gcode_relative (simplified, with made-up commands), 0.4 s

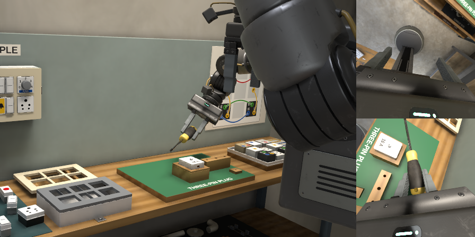R 660 -415 987, 19 59 -78, 88 25 41, 32. L 313 -48 1228, 0 0 -100, 0 -100 0, 110. Camera -69 762 1344, 54 -81 -22, -82 -56 7

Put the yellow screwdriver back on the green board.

T1 G91 G1 X16.5 Y-20.3 Z-41.7 A-1.2 B19.6 C-23.8 S0.4
